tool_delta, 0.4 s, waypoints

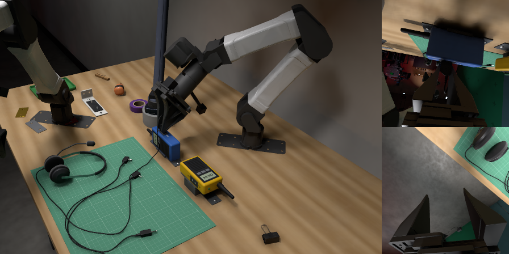R -465 541 724, 2 100 3, 99 -1 -16, 75. L -68 578 896, -65 63 -43, 56 0 -83, 21. Camera 1456, 1 54 84, 100 -2 0

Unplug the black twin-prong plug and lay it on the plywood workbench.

L498500499500501500490
